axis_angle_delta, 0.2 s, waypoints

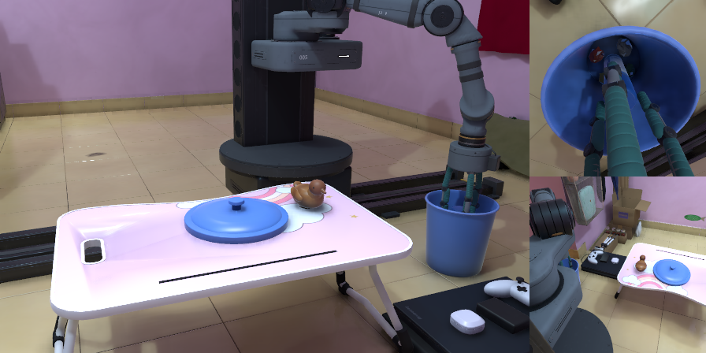R 489 289 146, -1 -1 -100, -1 -100 1, 65. Camera 1390 -655 641, -88 37 -31, 38 92 0

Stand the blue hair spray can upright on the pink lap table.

position: 0.0 0.0 -3.8; rotation: 0.31 -0.75 0.58 0.9; gripper: 5.8
